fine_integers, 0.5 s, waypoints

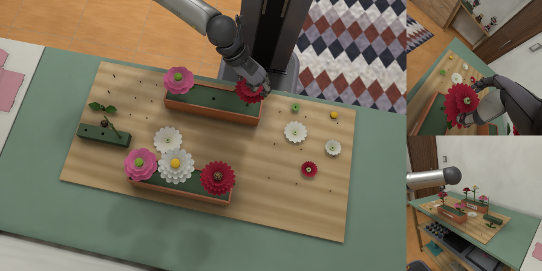R 428 -42 987, 0 0 -100, 38 92 0, 57, tips 12 5 105, 20 75 106, 5 75 105, -9 35 51. Base. Camera 886 -65 1859, -31 -8 -95, -21 98 -1
42781,-4179,98659,6155,30803,24,5741,1222,497,10474,1959,7465,10565,532,7530,10533,-864,3494,5092,0,0,0

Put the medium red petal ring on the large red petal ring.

42784,-4223,97932,6045,30788,58,4283,1263,704,10508,2020,7287,10573,525,7492,10526,-862,3496,5083,17,-26,-1
